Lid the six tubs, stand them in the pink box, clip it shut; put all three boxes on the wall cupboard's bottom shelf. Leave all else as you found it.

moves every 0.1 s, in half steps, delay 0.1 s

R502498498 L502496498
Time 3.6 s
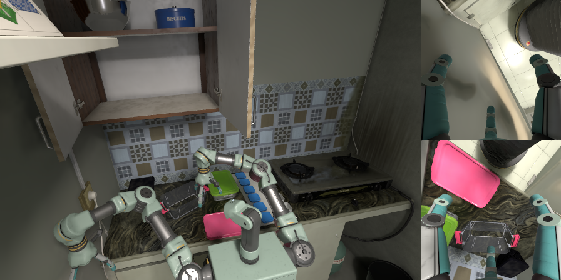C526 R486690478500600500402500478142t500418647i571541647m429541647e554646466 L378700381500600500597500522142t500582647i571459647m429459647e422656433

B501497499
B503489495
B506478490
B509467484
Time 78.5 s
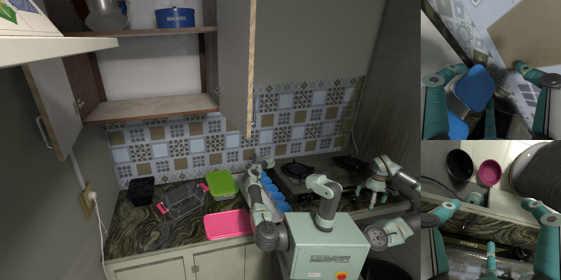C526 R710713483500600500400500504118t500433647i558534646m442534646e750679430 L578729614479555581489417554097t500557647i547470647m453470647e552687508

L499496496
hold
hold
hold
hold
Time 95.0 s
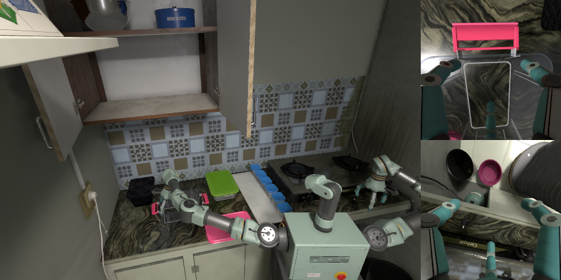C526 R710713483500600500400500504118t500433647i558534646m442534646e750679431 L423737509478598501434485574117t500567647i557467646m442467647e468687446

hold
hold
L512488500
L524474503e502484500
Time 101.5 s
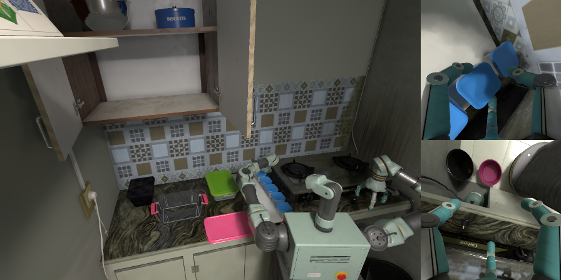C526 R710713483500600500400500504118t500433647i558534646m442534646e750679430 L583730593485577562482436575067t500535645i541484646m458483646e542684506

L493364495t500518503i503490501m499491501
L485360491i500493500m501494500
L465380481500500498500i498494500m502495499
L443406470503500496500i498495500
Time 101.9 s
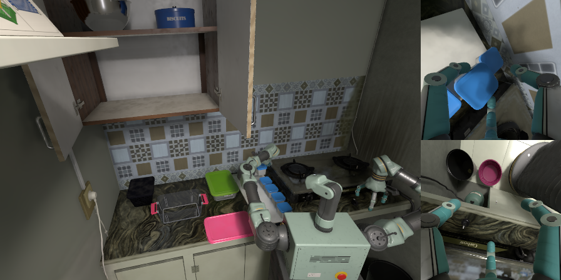C526 R711713483500600500400500504118t500433647i558534646m442534646e750679430 L582710593485577562482436575084t500548647i545474647m456475647e543671503

L411440456501500494500i498498500
L384466445502500492500i498500500m502500500
L368486435502500492500i497501500m503501500
L362496432502500492500i497502500m503502500
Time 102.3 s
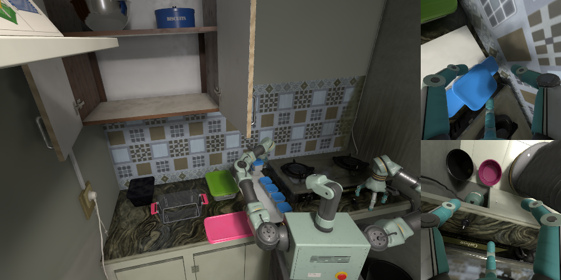C526 R711713483500600500400500504118t500433647i558534646m442534646e750679430 L572701588487577563481436574086t500549647i544471647m456472646e532667500

L361500430502500492500i497503500
L361500430502500492500i497504499m503503500
L359500430502500492500i496503499
L359502430502500492500i496503500m504503500
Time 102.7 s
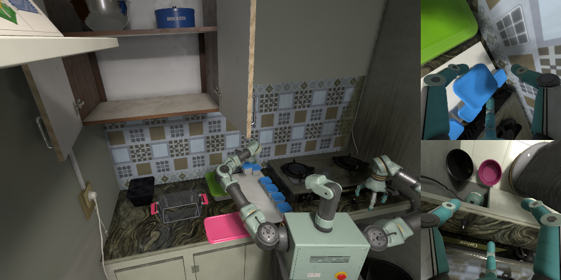C526 R710713483500600500400500504118t500433647i558534646m442534646e750680430 L552701578490576564478436573085t500549647i544473647m456473646e509669490

L359502430502500492500
L359502430502500492500
L359502430502500492500m504502500
L359502430502500492500i496501500
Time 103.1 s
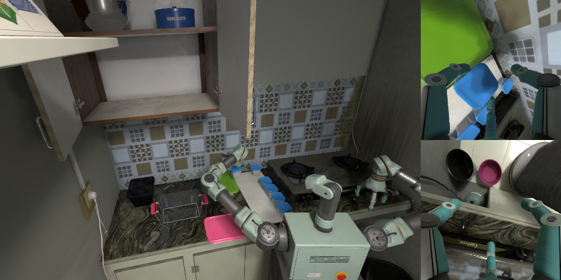C526 R710713483500600500400500504118t500433647i558534646m442534646e750680430 L531701567493576565476436573083t500549647i543475647m456475646e490673477

L361502430502500492500i495501500m505502500
L359502430502500492500
L361500430502500492500m505501500
L361500430502500492500
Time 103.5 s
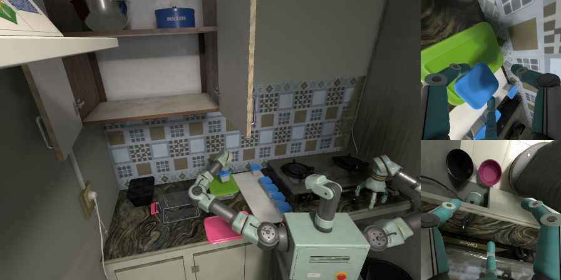C526 R710713483500600500400500504118t500433647i558534646m442534646e750680430 L510702557496575566473436572083t500549647i543476647m457476647e476680461

L361500430502500492500
L361502430500498492500
L361502430502498492500i494501499
L361502430502500492500m506500500
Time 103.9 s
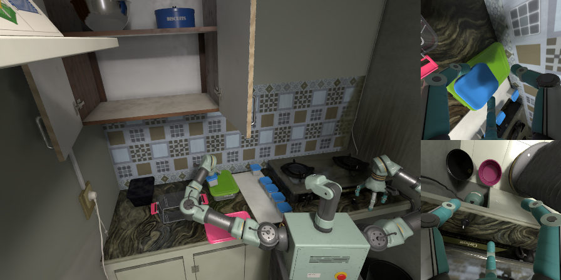C526 R710713483500600500400500504118t500433647i558534646m442534646e750679431 L488702546499575566471437572083t500549647i543476647m457476647e468686446

L361502430502500492500
L364502433502500492500
L381510440i494501500
L404518451501500496500
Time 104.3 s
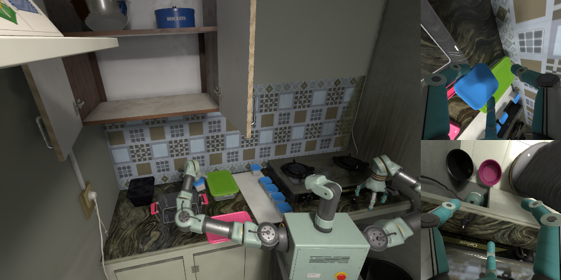C526 R710713483500600500400500504118t500433647i558534646m442534646e750679431 L467703536503575567468438571083t500549647i543476646m457475647e464692434

L432522464501500496500
L456518475m507501500
L474510485
Lm507501499
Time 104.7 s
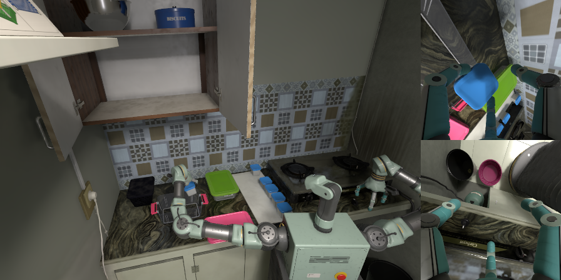C526 R710713483500600500400500504118t500433647i558534646m442534646e750679431 L455706530505574567466438571083t500549647i543476647m457475647e463694428

hold
hold
Li493500500
hold
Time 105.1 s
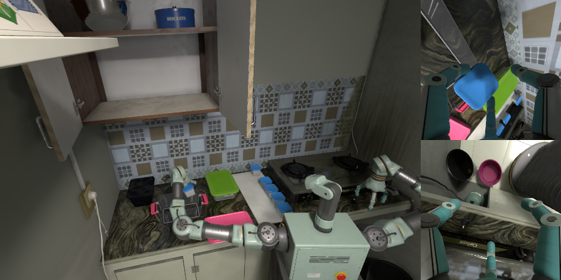C526 R710713483500600500400500504118t500433647i558534646m442534646e750679431 L453707529505574567466438571083t500549647i543476647m457475647e463695428

hold
hold
L504496499i492502499
hold
hold
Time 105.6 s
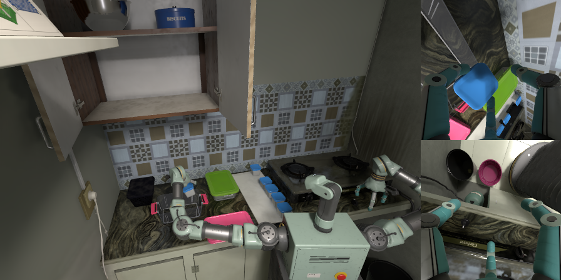C526 R710713483500600500400500504118t500433647i558534646m442534646e750679431 L453707529505574567466438571083t500549647i543475647m457475647e463695428

Lm507501500
hold
hold
L504524499m508502499
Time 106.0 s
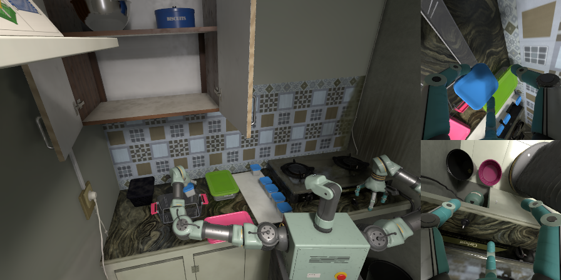C526 R710713483500600500400500504118t500433647i558534646m442534646e750679431 L453707529505574567466438571083t500549647i543475646m457475647e463695428

L506552499502500500500i492502500
L506578499
L506588501
L506592501
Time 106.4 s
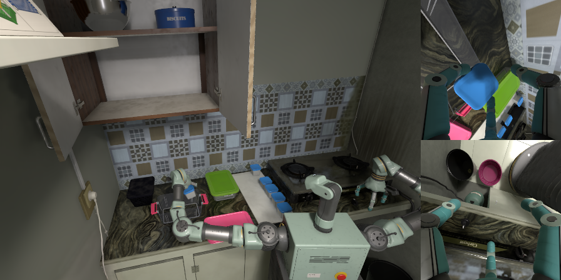C526 R710713483500600500400500504118t500433647i558534646m442534646e750679431 L454713529504574567466438571082t500549647i543475647m457475646e463696426

L506588501m508502499
L506570499502500500500
L506548499m508501500
L506530499i491501499
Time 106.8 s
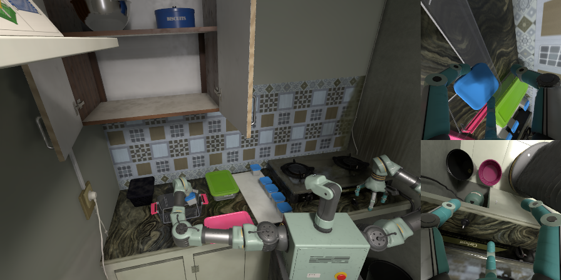C526 R710713483500600500400500504118t500433647i558534646m442534646e750679431 L455727530504574568466437570082t500549647i543476647m457476646e462699422

L506520499t500504500i495499499m505499500
L506512499t500507500i498497499m502497500
L504506499i499497500m501497500
Li500498500m500497500
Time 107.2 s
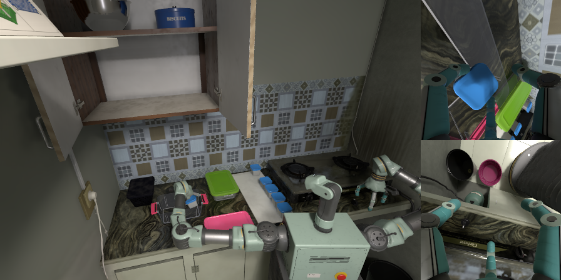C526 R710713483500600500400500504118t500433647i558534646m442534646e750679431 L455731530504573568466437570086t500552647i543474646m457475647e462699421

Li501498500m500498500
Li501498500m500498500
Li502498500m499499500
Li502499500
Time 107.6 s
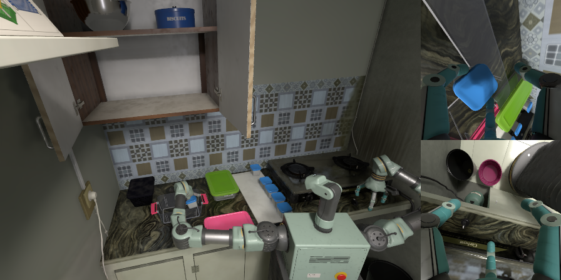C526 R710713483500600500400500504118t500433647i558534646m442534646e750679431 L456732530504573568466437570091t500555647i544472646m455472647e462699421

Li503500500m498500500
Li503501500m497501500
hold
hold
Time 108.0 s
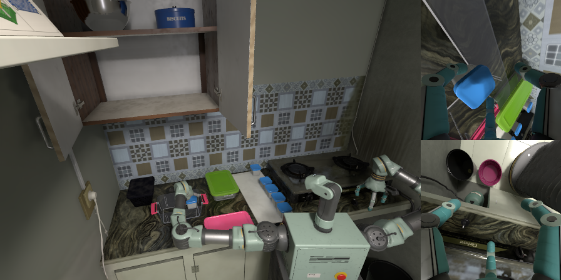C526 R710713483500600500400500504118t500433647i558534646m442534646e750679431 L455732530504573568466437570094t500555647i547472646m454472647e462699421

hold
L498484498
L494470497t500502500i502499500m498499500
L487442495
L485422495
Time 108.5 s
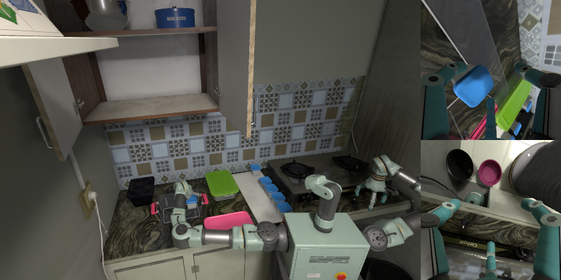C526 R710713483500600500400500504118t500433647i558534646m442534646e750679431 L455730530504573568466437570096t500556647i549472646m452472647e462699421

L494408497
L516410503498500502500
L556432517495500503500
L596460529493500505500
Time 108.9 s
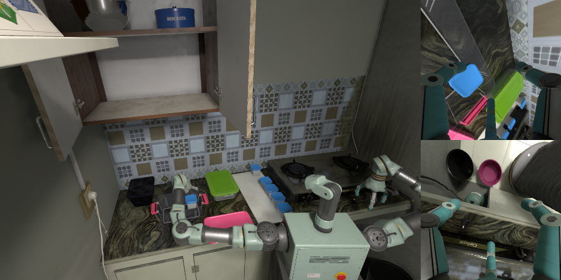C526 R710713483500600500400500504118t500433647i558534646m442534646e750679431 L455716530504574568466437570098t500557647i549472646m451472647e463697425

L627486539493500505500
L641498542493500507500
L646504543493500507500
L648504543493500507500
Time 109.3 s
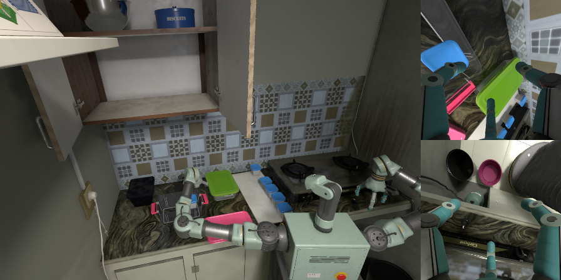C526 R710713483500600500400500504118t500433647i558534646m442534646e750679431 L475715537502577564468439573098t500557647i549472646m451472647e464694434

L648504543493500507500e525472589
L648504543493500507500e532468596
L648504543493500507500e541464604
L648504543493500505500e550464610
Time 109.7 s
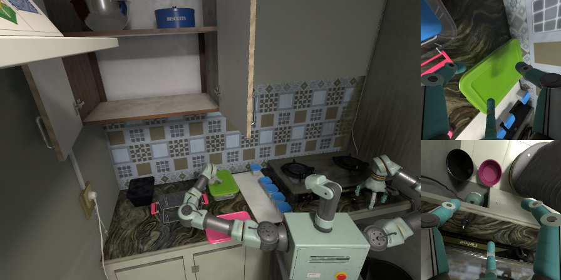C526 R710713483500600500400500504118t500433647i558534646m442534646e750679431 L494716543499579562470441575098t500557647i549472646m451472647e467691444

L648504543493502505500
L648504543493502505500
L646504543493502507500
L646504543493500507500
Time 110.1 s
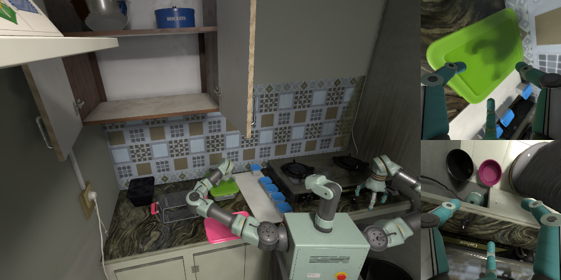C526 R710713483500600500400500504118t500433647i558534646m442534646e750680431 L517717550497581558472443577098t500557647i549472646m451472647e474686460

L646504543493500507500
L648504543493500507500
L648506543493500507500
L648506543493500507500
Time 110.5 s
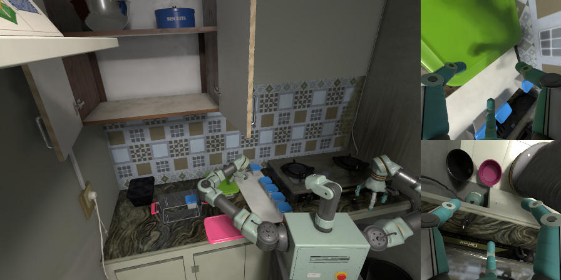C526 R710713483500600500400500504118t500433647i558534646m442534646e750679431 L539718557494583555474446580098t500557647i549472646m451472647e488681477

L646506543493500507500
L646506543493500507500
L646504543493500507500
L645504543493500505500
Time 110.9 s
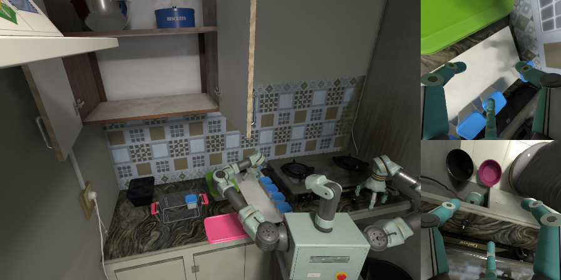C526 R710713483500600500400500504118t500433647i558534646m442534646e750680430 L561719565491586551476448582098t500557647i549472646m451472647e507677492

L633504538493500505500
L618504533495502505500
L591502526495502503500
L566500519
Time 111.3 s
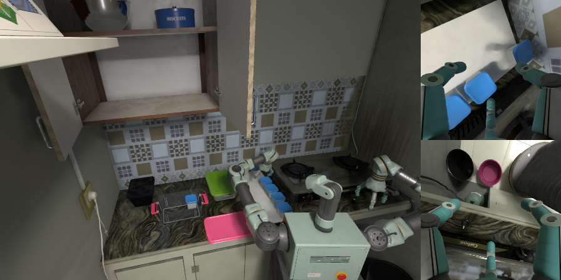C526 R711713483500600500400500504118t500433647i558534646m442534646e750680430 L581721571488587548478451584098t500557647i549472646m451472647e528675501

L539500510
L518498503500500500500
hold
hold
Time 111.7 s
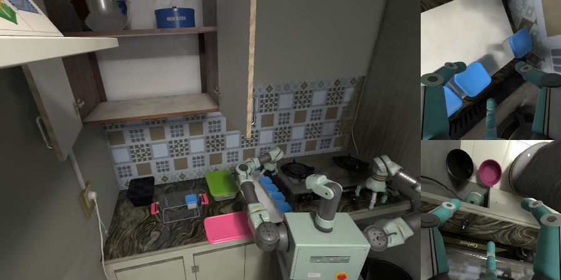C526 R710713483500600500400500504118t500433647i558534646m442534646e750679430 L588721573488588547478452585098t500557647i549472646m451472647e538675504

hold
hold
hold
L496498497
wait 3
L496498497
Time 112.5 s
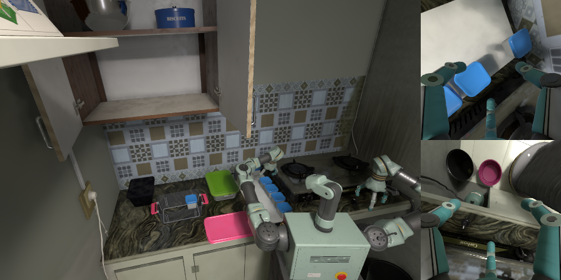C526 R710713483500600500400500504118t500433647i558534646m442534646e750679430 L588721573488588547478452585098t500557647i549472646m451472647e538675504

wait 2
L496530497
L496560497t500495500i496502500m503502500
L496572497t500494500i495503500m504502500
L498560498m504502500
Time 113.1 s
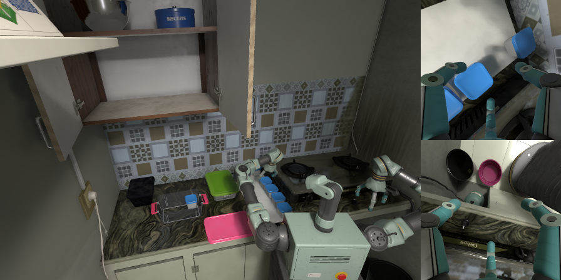C526 R710713483500600500400500504118t500433647i558534646m442534646e750680430 L588728573488588547478452585092t500554647i547473646m453473647e537679505

L498534498i496503500m504502500
L498516498t500498500i497502500m504502500
Lt500496500i494503500m505503500
L496498497t500481497i476513495m523513495
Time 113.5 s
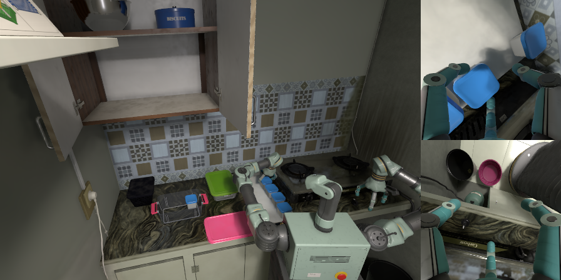C526 R710713483500600500400500504118t500433647i558534646m442534646e750680430 L588732573488588547478452585086t500551647i544475646m456475647e537682505

L496484497t500469492i461522486m539522486
L496462497t500504500i500497500m501498500
L498422498t500516503i502491501m498494501
L498386498i502487501m498491501
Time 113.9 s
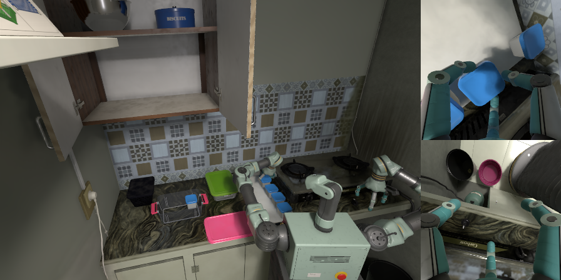C526 R710713483500600500400500504118t500433647i558534646m442534646e750680430 L587730573488588547478452585070t500536645i543483646m457482646e537681505

L494364497i500493500m501493500
L485360493i499495500m502494500
L464380487500500502500i499498500m503496500
L437406479
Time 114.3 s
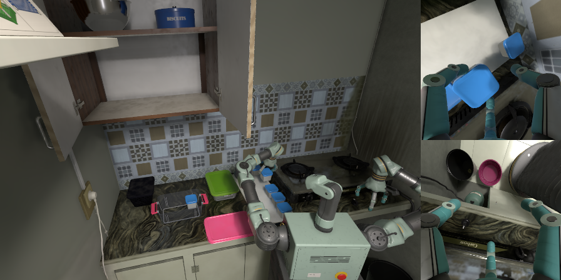C526 R711713483500600500400500504118t500433647i558534646m442534646e750680430 L587711573488588547478452585086t500549647i544472647m456472647e538671502

L404442469499500504500i498501500
L377468462499500506500i498502500m503501500
L360488456499500506500i497503500m503502500
L352496455499500506500m503503500
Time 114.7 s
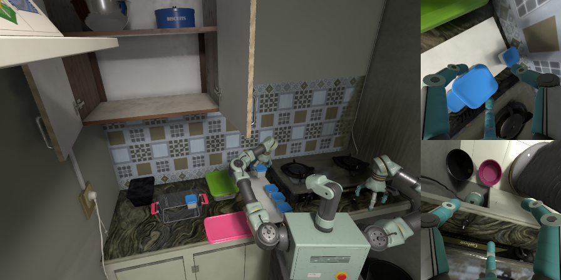C526 R710713483500600500400500504118t500433647i558534646m442534646e750679431 L573702569486587547479451585086t500549647i544472647m457472647e530663497

L350500452497500506500i496503500
L350500452496500507500m503503499
L350500452496500507500i496503500m503503499
L350502452498500508500i496502500
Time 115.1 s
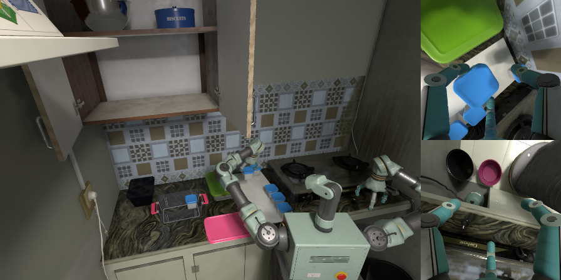C526 R710713483500600500400500504118t500433647i558534646m442534646e750680430 L551702562483587546481452585084t500549647i544475647m457475647e511663489

L348500452498500508500m504502500
L348502452i495501500
L348500454499500506500
L350502454496500507500
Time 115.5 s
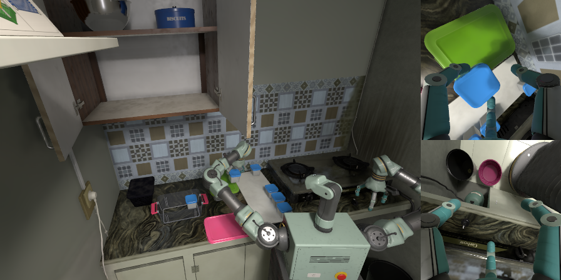C526 R710713483500600500400500504118t500433647i558534646m442534646e750680430 L528702555480587545483452586083t500549647i543476647m457476646e495665478

L350502454
L350500452496500507500
L350500452498500508500i495501499m505500500
L352500453498500508500
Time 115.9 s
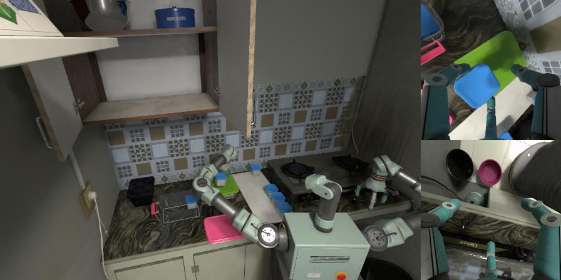C526 R710713483500600500400500504118t500433647i558534646m442534646e750680430 L502702547477587544485452587083t500549647i543476647m456476646e480670463

L352502453498500508500
L352502455498500508500m506501500
L350500454i495500500
L350500452498500508500
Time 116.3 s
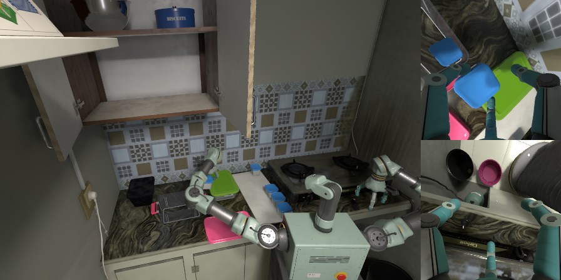C526 R710713483500600500400500504118t500433647i558534646m442534646e750680431 L483703541474586543487452587083t500549647i543476646m457476647e474674454

L350500452
L352502453498500508500
L352500453498500508500i494501500m506500500
L352500453498500508500
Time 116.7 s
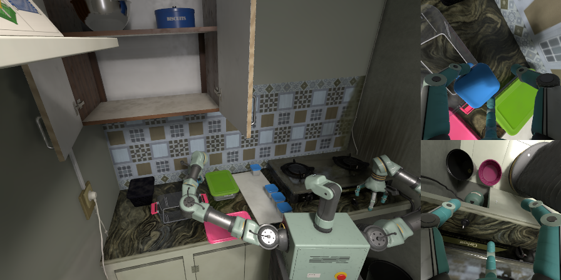C526 R710713483500600500400500504118t500433647i558534646m442534646e750680431 L460703534472586543489453587083t500549647i543475647m457476647e469679445

L352500453498500508500m507501500
L356502453498500508500
L374510459
L399518466499500506500i493501499m507501499
